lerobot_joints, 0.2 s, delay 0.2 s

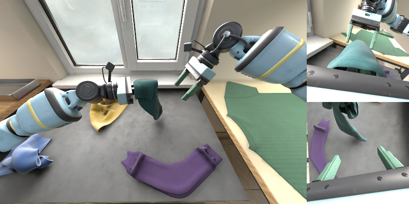R joints 128 35 -76 82 -66 85 -47, 584 -115 358, -8 51 -85, 99 12 -2, 91. L joints 102 42 -66 106 127 -23 130, 567 9 380, 23 -97 -5, -97 -23 2, 4. Torso joints 255. Base. Head 0 43. Camera 242 0 607, 73 0 -68, 0 -100 0
{"right_j1.pos": 128.3, "right_j2.pos": 35.2, "right_j3.pos": -76.2, "right_j4.pos": 82.5, "right_j5.pos": -66.2, "right_j6.pos": 84.7, "right_j7.pos": -46.8, "right_grip.pos": 83, "left_j1.pos": 101.6, "left_j2.pos": 41.9, "left_j3.pos": -65.9, "left_j4.pos": 105.8, "left_j5.pos": 127.0, "left_j6.pos": -23.1, "left_j7.pos": 129.8, "left_grip.pos": 3, "t1.pos": 255.2, "forward.pos": 0.0, "left.pos": 0.0, "turn_left.pos": 0.0, "pan.pos": -0.1, "tilt.pos": 43.0}

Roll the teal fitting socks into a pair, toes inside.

{"right_j1.pos": 120.6, "right_j2.pos": 37.0, "right_j3.pos": -69.8, "right_j4.pos": 82.2, "right_j5.pos": -58.2, "right_j6.pos": 79.4, "right_j7.pos": -55.4, "right_grip.pos": 83, "left_j1.pos": 99.9, "left_j2.pos": 41.7, "left_j3.pos": -63.5, "left_j4.pos": 105.9, "left_j5.pos": 128.3, "left_j6.pos": -23.8, "left_j7.pos": 127.9, "left_grip.pos": 4, "t1.pos": 255.2, "forward.pos": -0.1, "left.pos": 0.0, "turn_left.pos": 0.0, "pan.pos": 0.0, "tilt.pos": 43.0}
